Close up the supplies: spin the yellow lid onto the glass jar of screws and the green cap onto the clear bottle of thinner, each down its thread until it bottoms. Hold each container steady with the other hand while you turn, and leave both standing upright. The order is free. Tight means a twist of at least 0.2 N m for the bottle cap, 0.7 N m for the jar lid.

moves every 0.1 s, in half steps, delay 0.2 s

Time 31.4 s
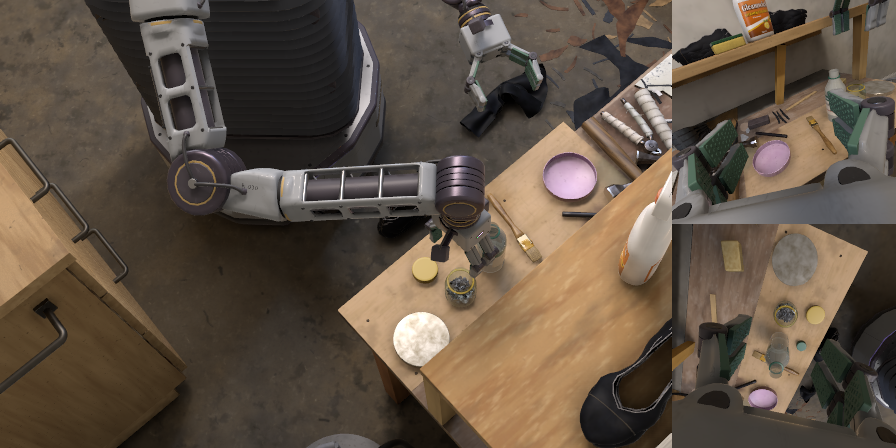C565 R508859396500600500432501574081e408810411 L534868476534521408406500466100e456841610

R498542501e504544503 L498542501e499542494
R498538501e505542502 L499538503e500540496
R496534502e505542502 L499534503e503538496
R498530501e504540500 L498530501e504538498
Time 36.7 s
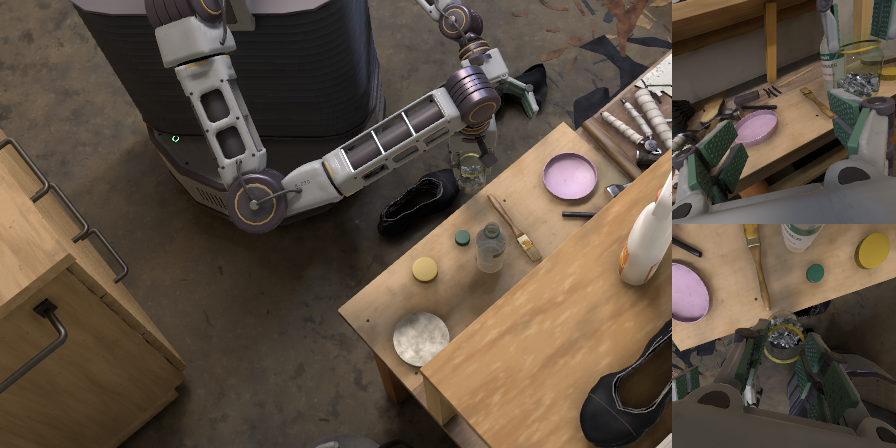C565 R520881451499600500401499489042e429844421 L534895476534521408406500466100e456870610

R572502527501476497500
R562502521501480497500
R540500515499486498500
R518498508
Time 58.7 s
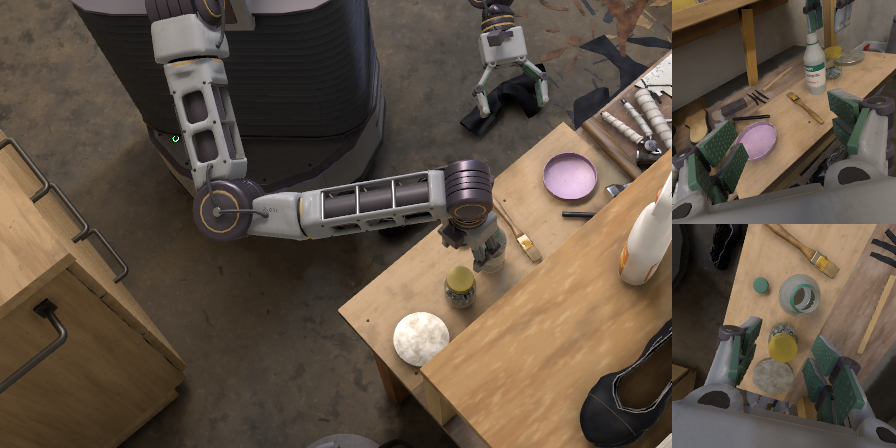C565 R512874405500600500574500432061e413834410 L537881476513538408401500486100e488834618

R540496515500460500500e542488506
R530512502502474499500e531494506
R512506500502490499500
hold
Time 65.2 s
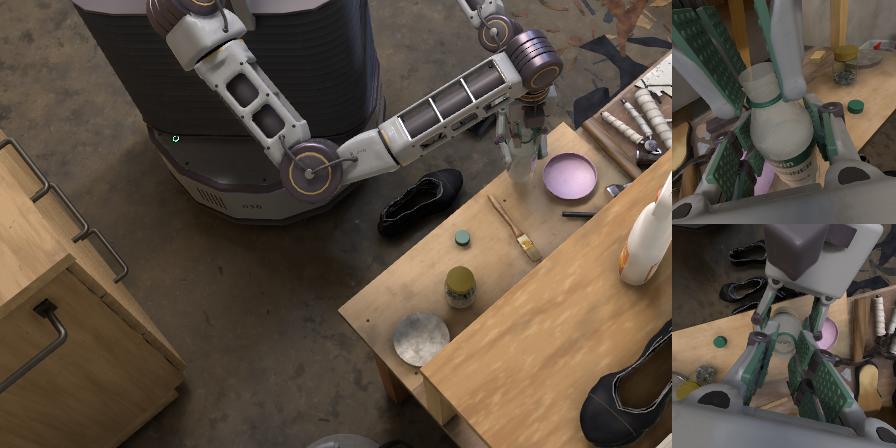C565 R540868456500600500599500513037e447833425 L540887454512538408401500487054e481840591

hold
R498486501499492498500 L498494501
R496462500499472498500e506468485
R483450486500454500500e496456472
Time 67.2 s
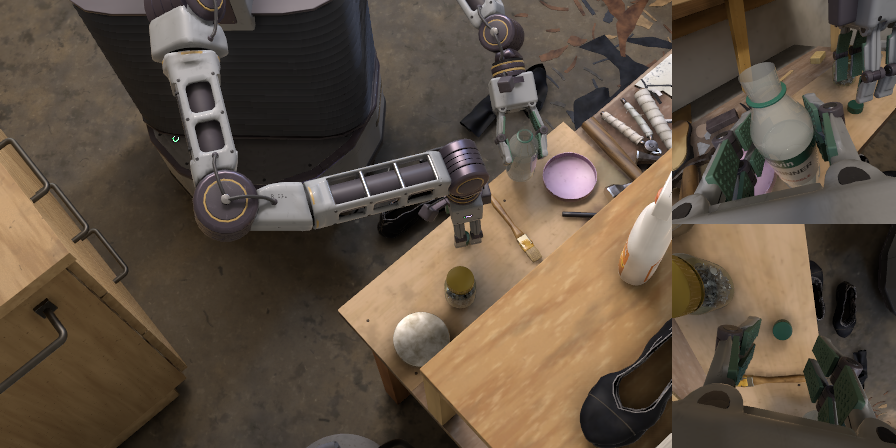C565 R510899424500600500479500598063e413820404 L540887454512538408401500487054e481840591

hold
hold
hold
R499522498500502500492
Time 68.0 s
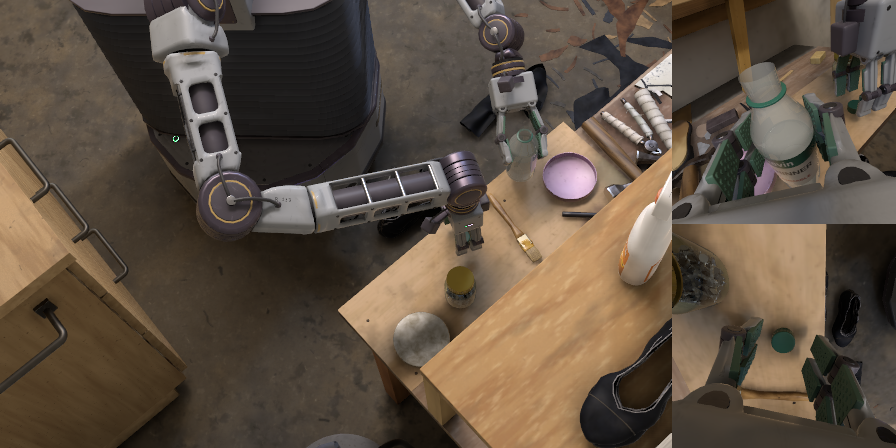C565 R509908424500600500472500596055e414823405 L540887454512538408401500487054e481840591

hold
hold
R498496501500498500460
hold
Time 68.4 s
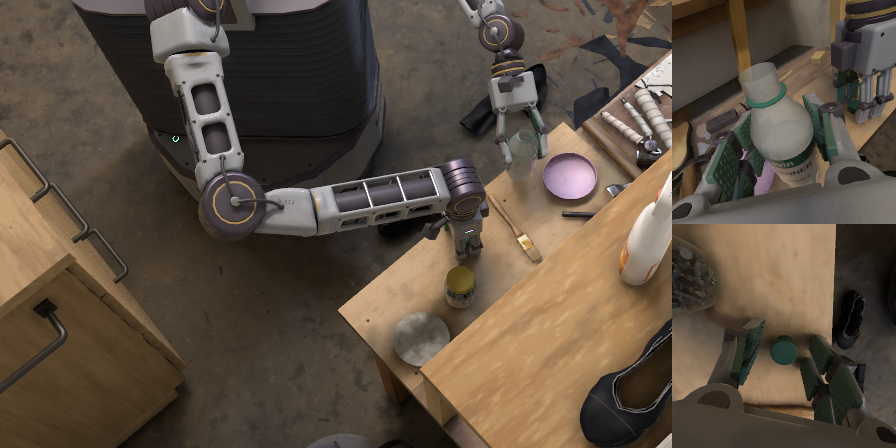C565 R509912423500600500472500596055e414825406 L540887454512538408401500487054e481840591

hold
hold
hold
hold
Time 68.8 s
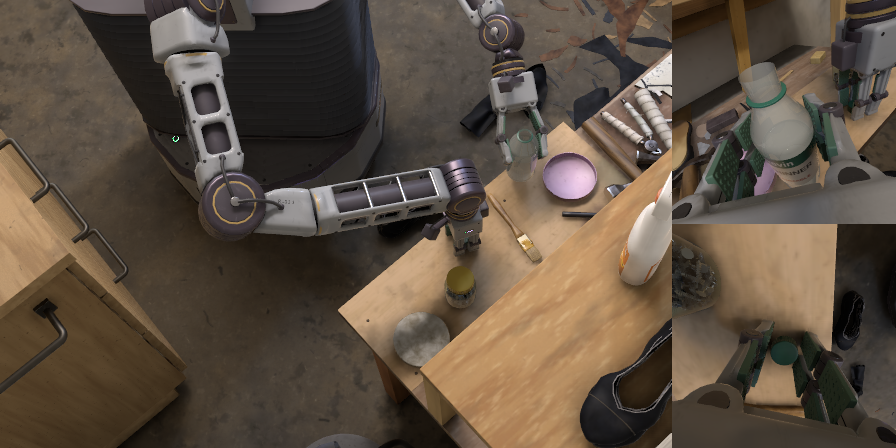C565 R509912423500600500471500596027e414824406 L540887454512538408401500487054e481840591

hold
hold
R503468505500480500500
R508440510500458500500
R516424516497436499500
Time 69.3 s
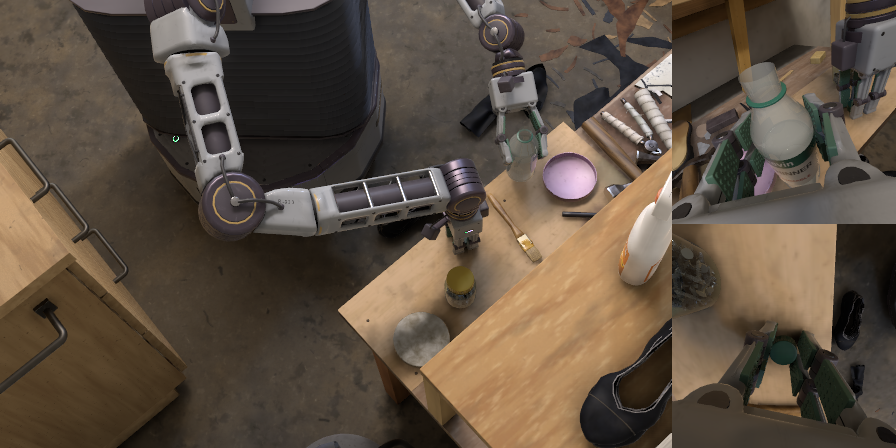C565 R509912423500600500469500595027e414825406 L540887454512538408401500487054e481840591

R523426526497420499500
R529428532500412500500
R532428533500410500500
R532428533500410500500
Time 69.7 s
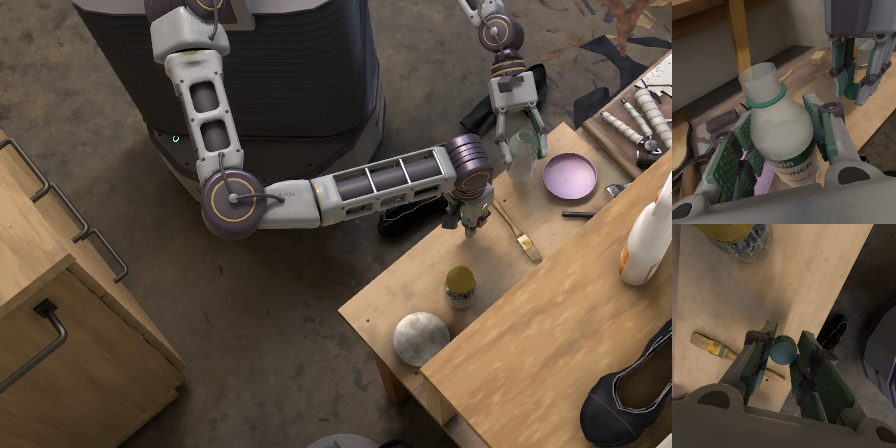C565 R514895429500600500421500561027e417821406 L540887454512538408401500487054e481840591

R531430536500410500500
R531432536498412501500
R533430535497412499500
R532432533499412498500
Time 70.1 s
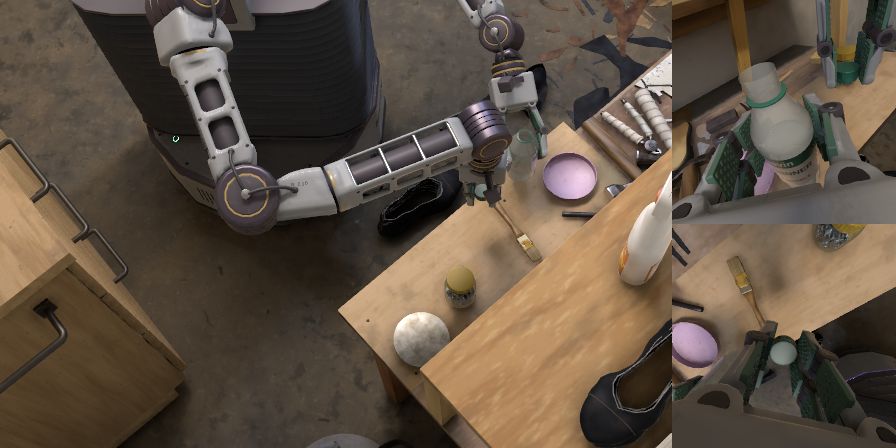C565 R520882435500600500400500506027e423821407 L540887454512538408401500487054e481840591

R530434534500412500500
R530440534500414500500
R532446537500416500500
R537460543499414498500
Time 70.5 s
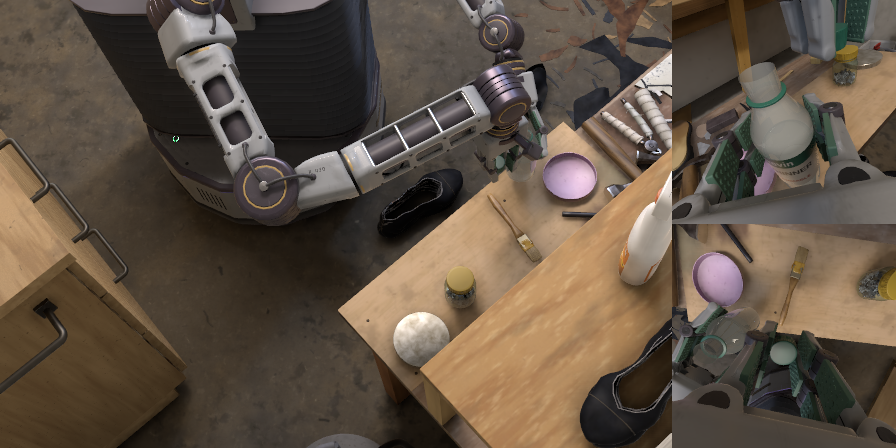C565 R527869442500600500417500444027e431820410 L540887454512538408401500487054e481840591

R542474548499414498500
R544490547499422498500
R539498542499432498500
R524500528499458498500
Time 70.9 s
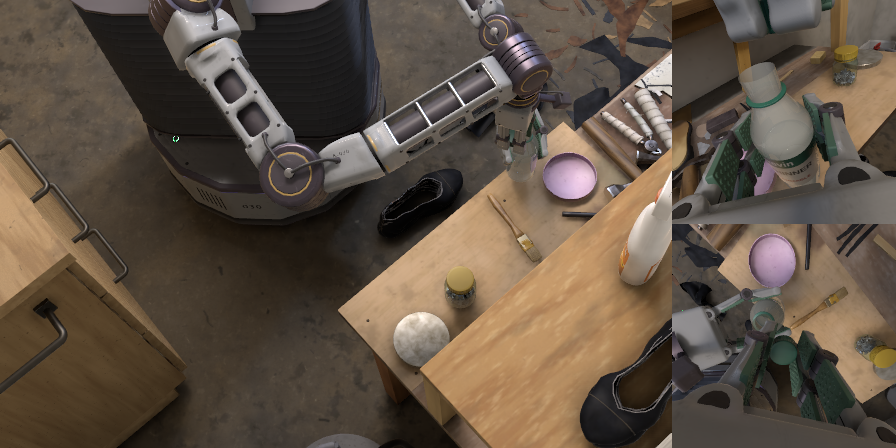C565 R536862451500600500467500406027e442819415 L540887454512538408401500487054e481840591

R507498512499484498500
R499496503
hold
hold
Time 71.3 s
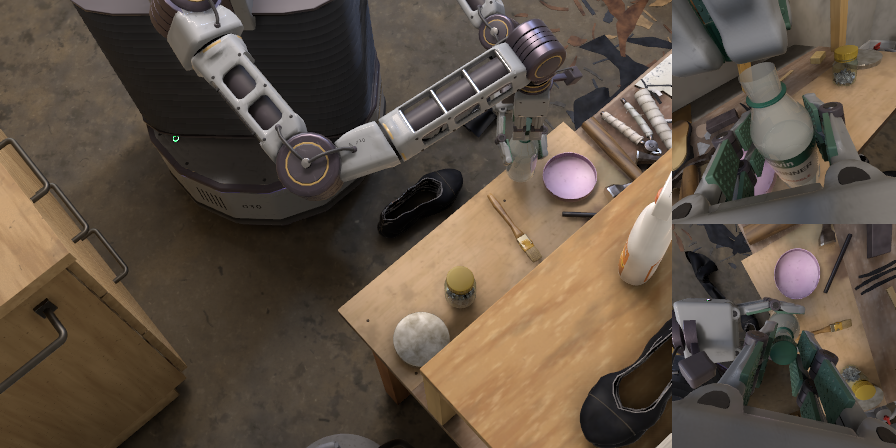C565 R541862456500600500493500400027e448819419 L540887454512538408401500487054e481840591

R498500501
R499504503
R499510503
R496512502
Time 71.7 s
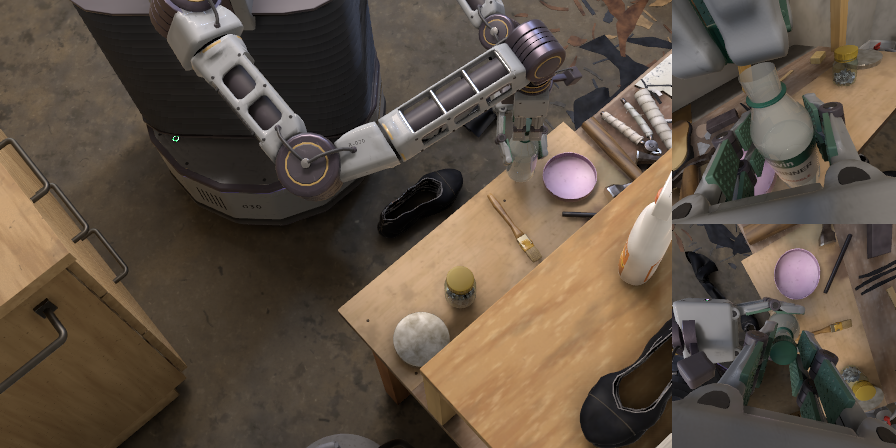C565 R541863456500600500492500400027e448819419 L540887454512538408401500487054e481840591

R496510502
R498508501
hold
hold
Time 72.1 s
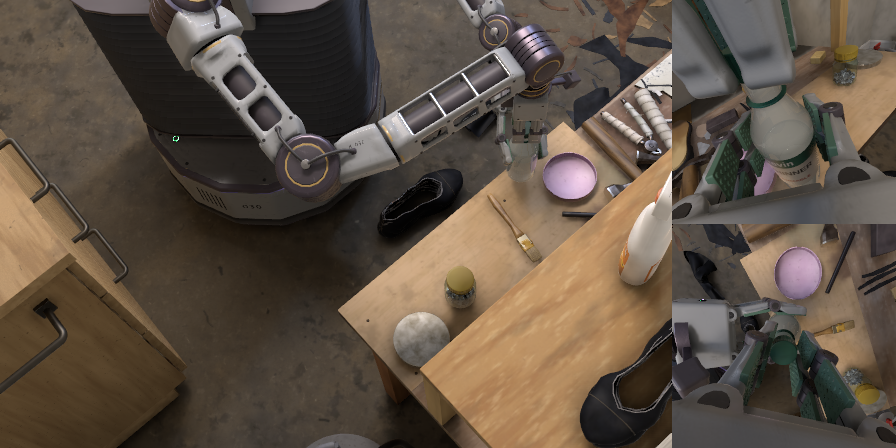C565 R541866456500600500492500400027e448820419 L540887455512538408401500487054e481840591

R498500501
hold
R498500501
R498494501
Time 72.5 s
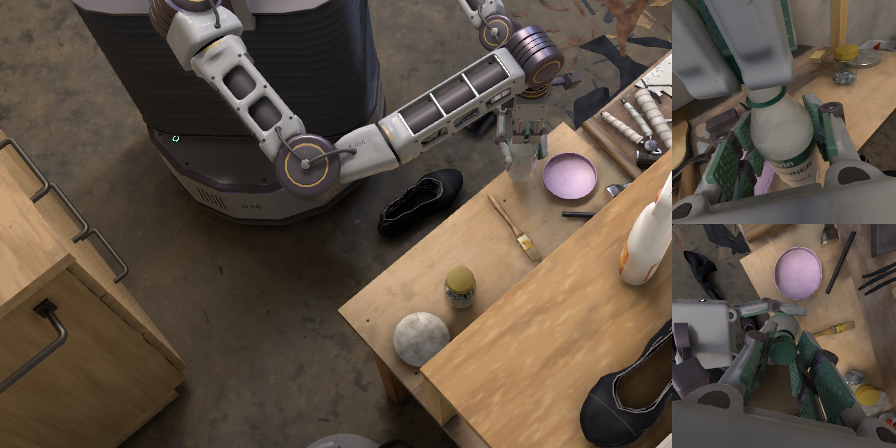C565 R541866456500600500492500400027e448820419 L540887454512538408401499487054e481840591

R498486501
R498484501
hold
hold
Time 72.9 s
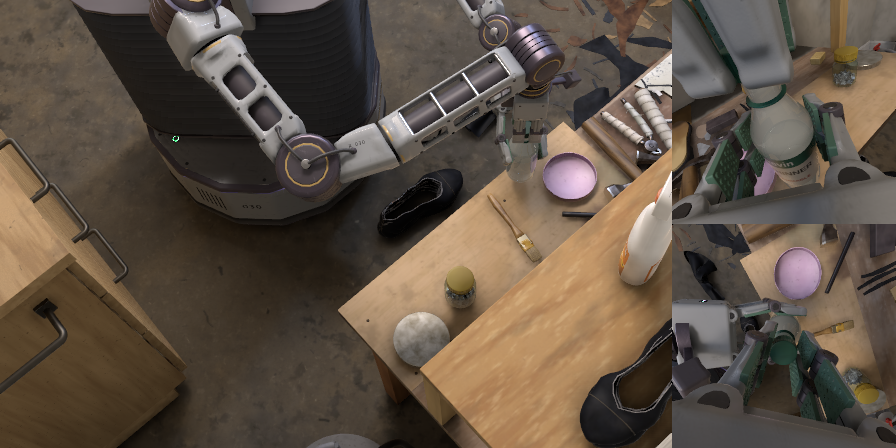C565 R541865456500600500492500400027e448820419 L540886454512538408401500487054e481840591

hold
R497496504
hold
R499500503
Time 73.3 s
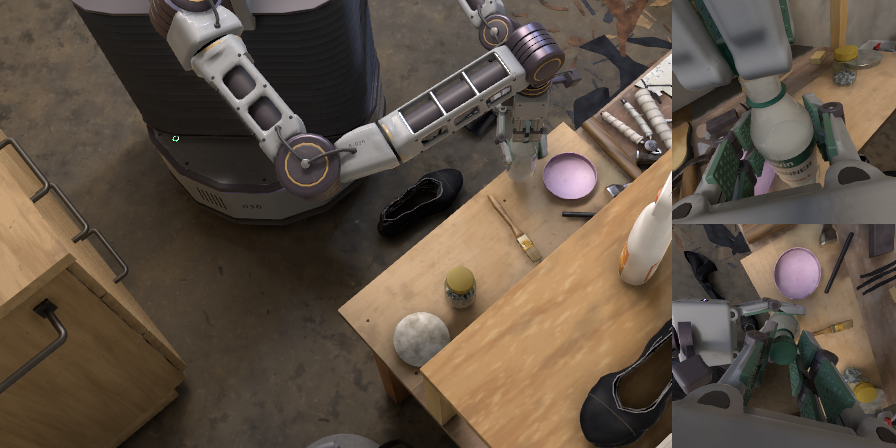C565 R541864456500600500492500400027e448820419 L540887454512538408401500487054e481840591

R498504501
R498508501
R498506501
R498502501
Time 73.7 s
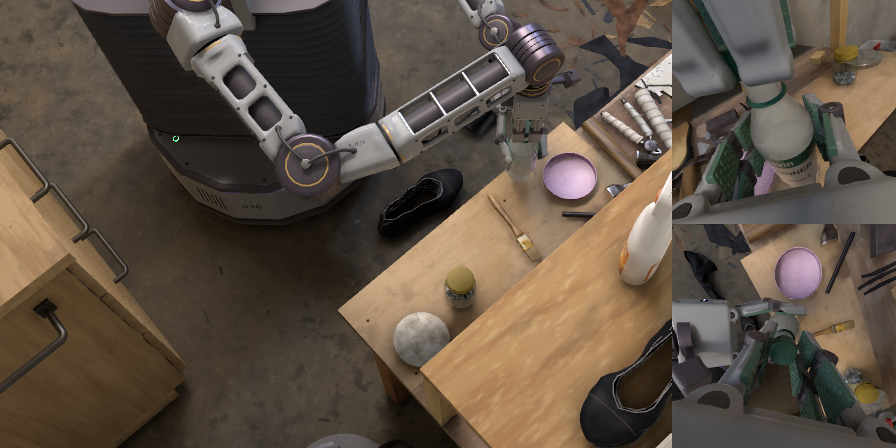C565 R540865456500600500492500400027e448820419 L540887454512538408401500487054e481840591

hold
R498500501
hold
R498498501
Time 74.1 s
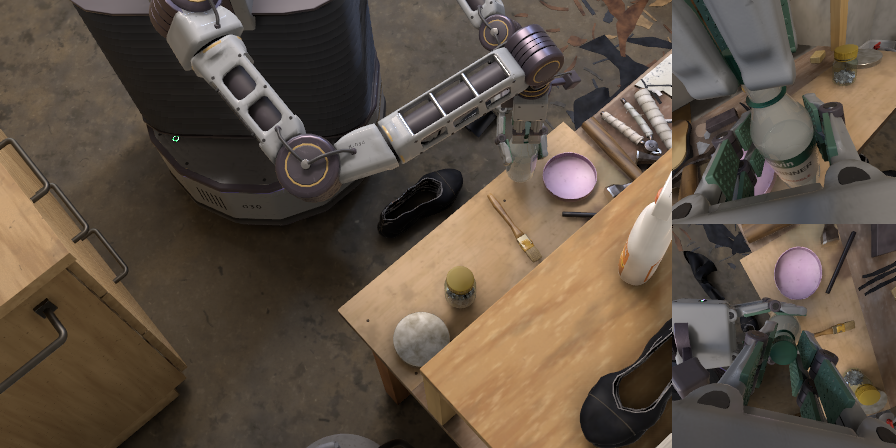C565 R541866456501600500492500400027e448820419 L540887454512538408401500487054e481840591

R498492501
R496484502
hold
hold
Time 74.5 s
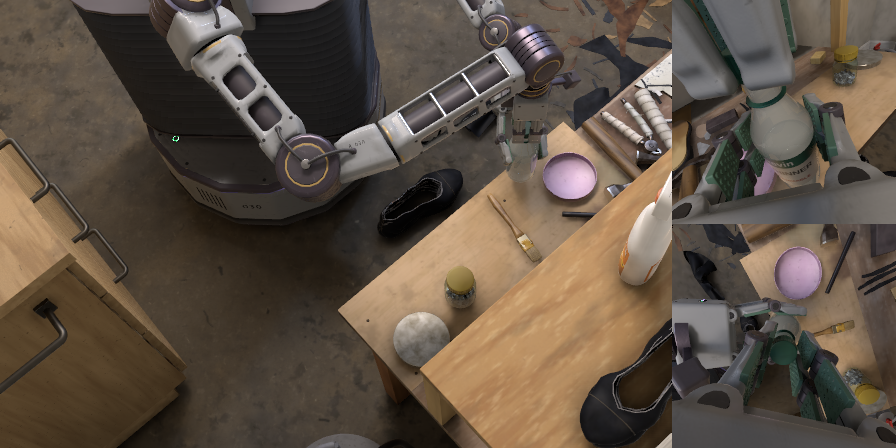C565 R540865456500600500492500400027e448820419 L540886454512538408401500487054e481840591

hold
R501494502
hold
R500498500
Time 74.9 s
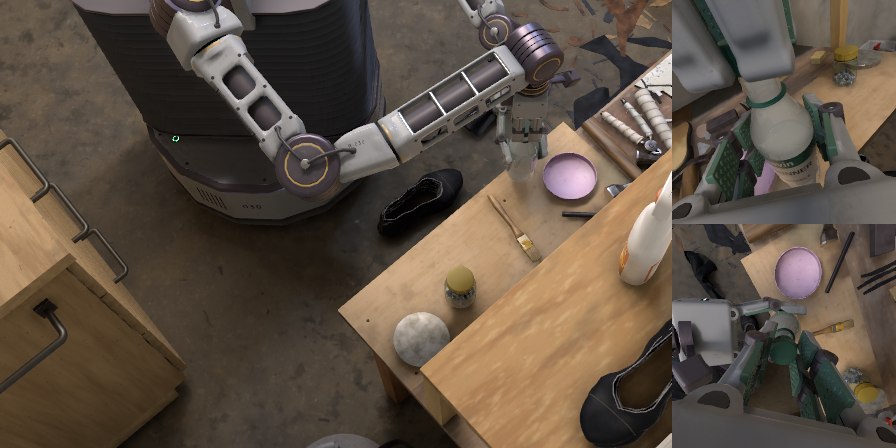C565 R540864456500600500492500400027e448820419 L540887454512538408401500487054e481840591

R498504501
R498506501
R498506501
hold
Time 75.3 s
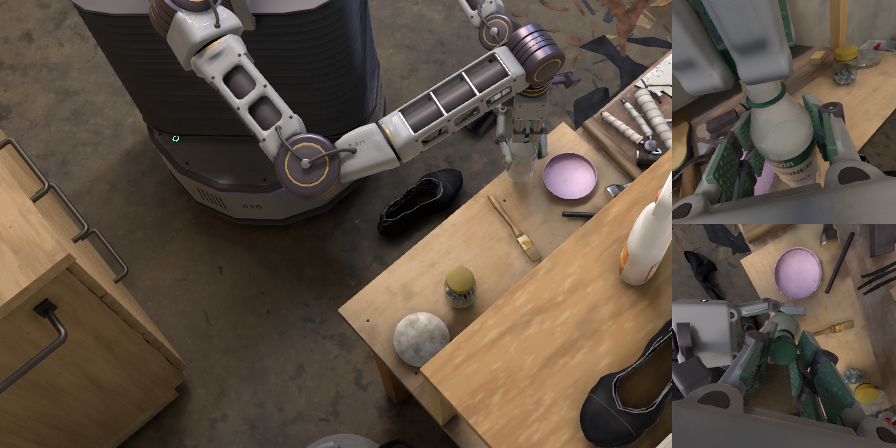C565 R541865456500600500492500400027e448820419 L540887454512538408401500487054e481840591

hold
hold
R499488503
R499482503
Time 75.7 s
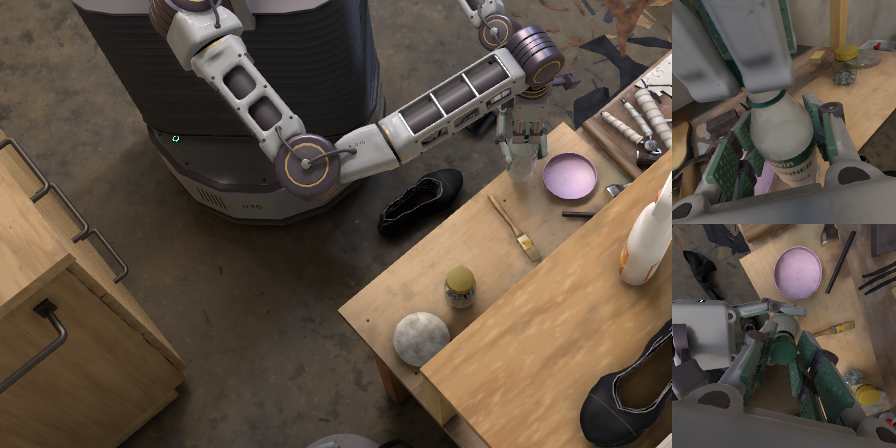C565 R541866456500600500492500400027e448820419 L540887454512538408401500487054e481840591

R498484501
hold
hold
hold
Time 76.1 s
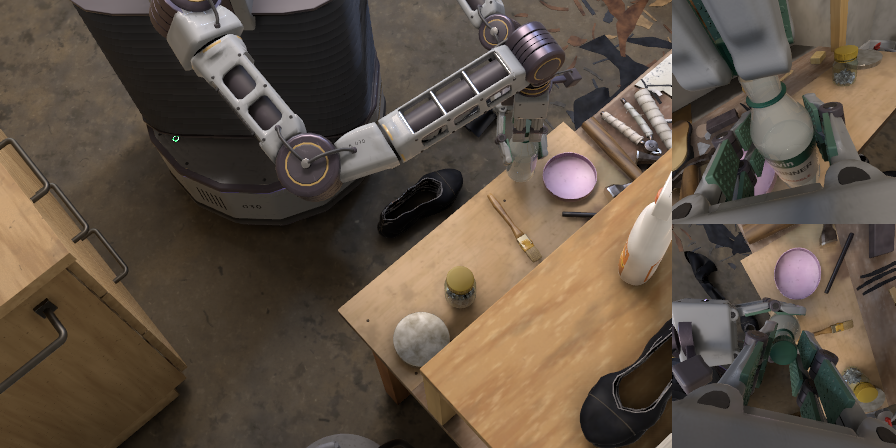C565 R541864456500600500492500400027e448819419 L540887454512538408401500487054e481840591

R499494503
R497496504
R497500504
R498504501
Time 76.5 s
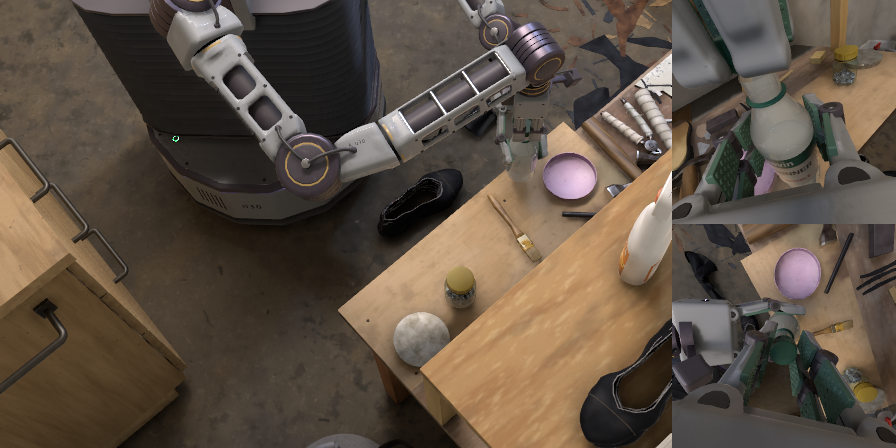C565 R541864456500600500492500400027e448819419 L540887454512538408401500487054e481840591

R498506501
R498506501
R498504501
hold
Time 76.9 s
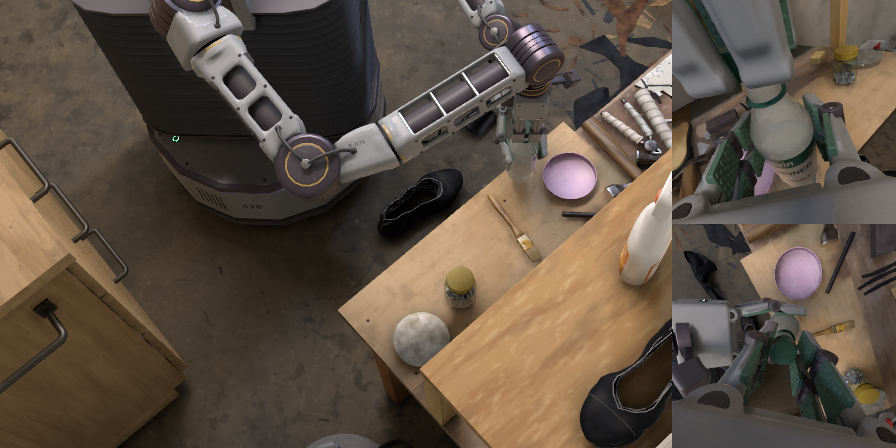C565 R541866456500600500492500400027e448820419 L540887454512538408401500487054e481840591

hold
R498490501
R498482501
R499484503
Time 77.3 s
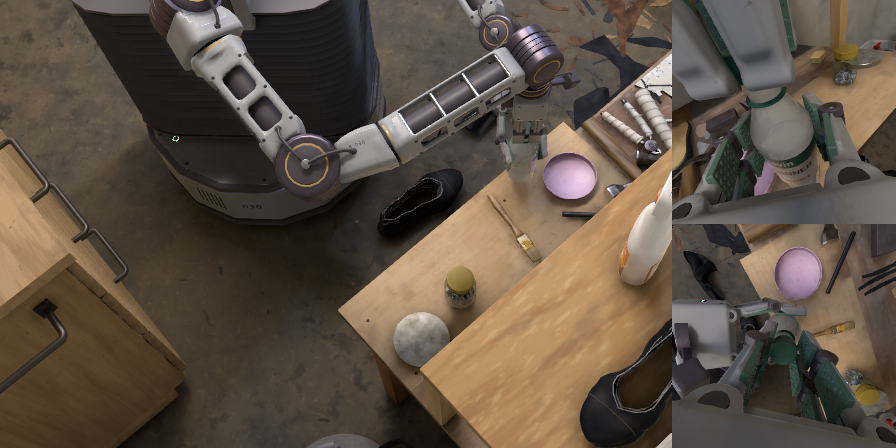C565 R541866456500600500492500400027e448820419 L540887454512538408401500487054e481840591

hold
hold
R498494501
hold
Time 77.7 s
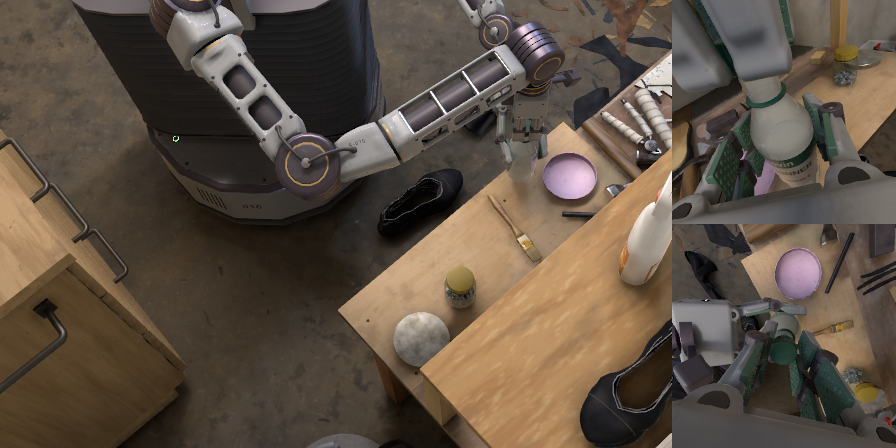C565 R541864456500600500492500400027e448819419 L540887454512538408401500487054e481840591

hold
R500498500
R500500500
R501502502
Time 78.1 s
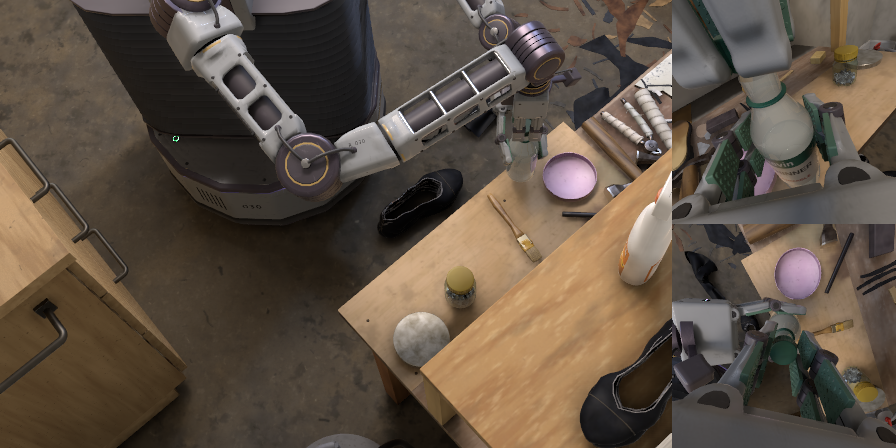C565 R541864456500600500492500400027e448819419 L540887454512538408401500487054e481840591

R499502503
R498506501
R498508501
hold
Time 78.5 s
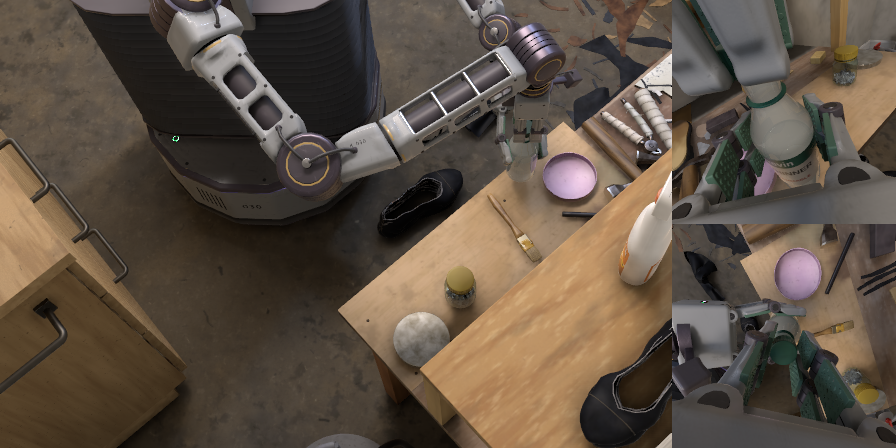C565 R541865456500600500492500400027e448820419 L540887454512538408401500487054e481840591

hold
hold
R498502501
R498506501
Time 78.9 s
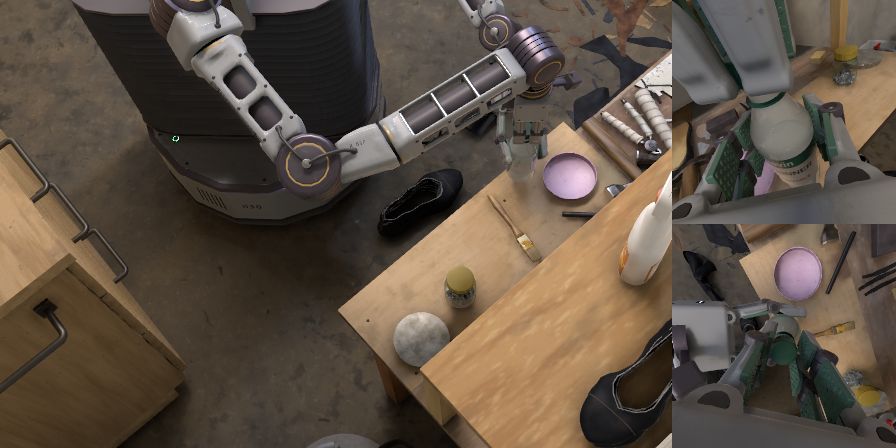C565 R541866456500600500492500400027e448820419 L540887454512538408401500487054e481840591

R498506501
R499502503500506500500e504512507
R499498503500534500500e503520510
R498498501500564500500
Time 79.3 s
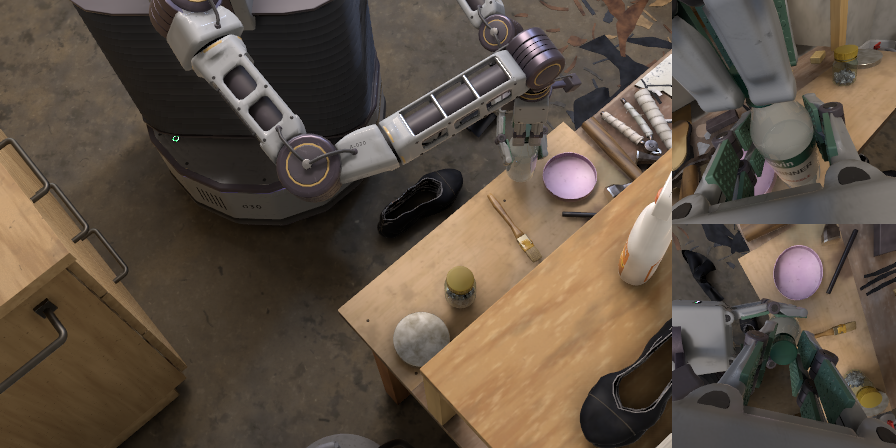C565 R541868456500600500491500400027e448821420 L540887454512538408401500487054e481840591

R497498499500580500500
R498498501502582499500
R498498501502582499500
R498498501500582500500
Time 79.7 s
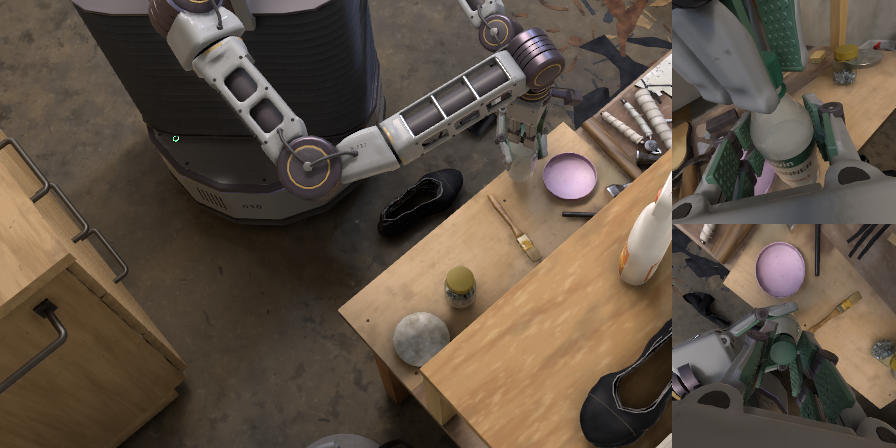C565 R541868456500600500441500419027e448824421 L540887454512538408401500487054e481840591

R498498501500582500500
R498498501502582499500
R498498501501584497500e500520509
R498498501499582498500
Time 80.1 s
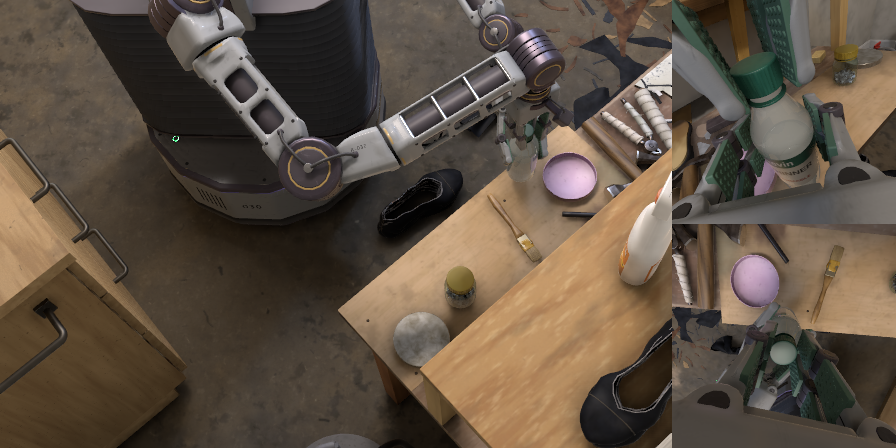C565 R541868456499600500408499461027e448825421 L540887454512538408401500487054e482840591

R498500501502582499500
R498498501501582497500
R498498501499582498500
R499498503499582498500
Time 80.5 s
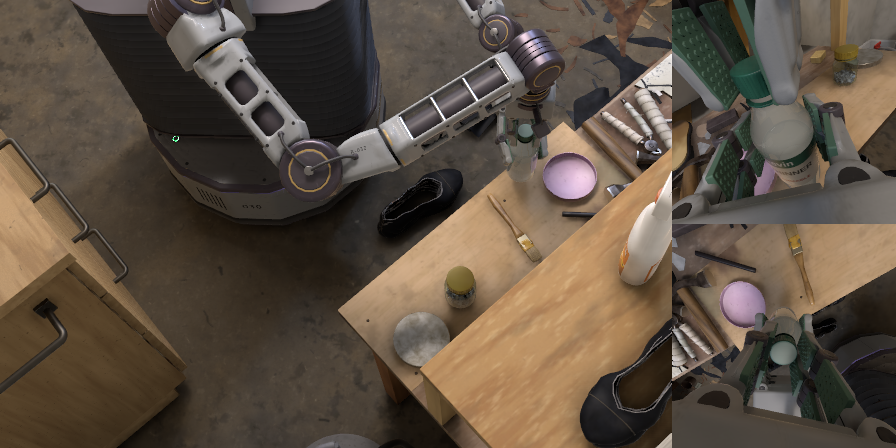C565 R540868456499600500402499522027e448828423 L540887454512538408401500487054e482840591

R499500503501582497500
R498500501501584497500
R498498501499586498500e501522513
R500498500499586498500
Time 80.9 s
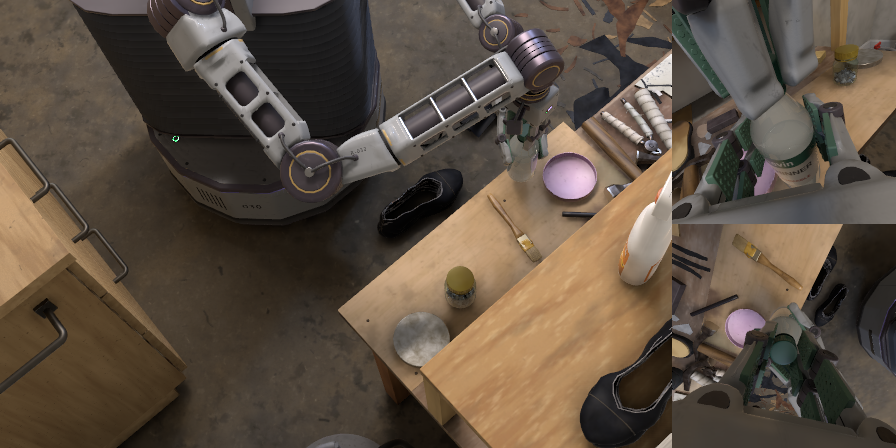C565 R540868456499600500433499574027e448830424 L540887454512538408401500487054e481840591

R501500502499586498500
R500500500499586498500
R498498501499586498500
R498498501499584498500
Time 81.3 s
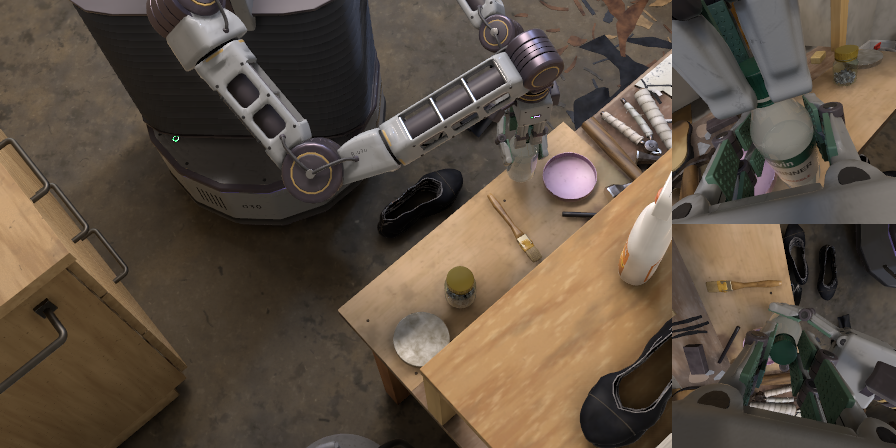C565 R540868456499600500491499600027e448834426 L540887454512538408401500487054e481840591

R501500502499584498500e504522520
R500500500500586500500
R500500500500586500500
R500500500497586499500
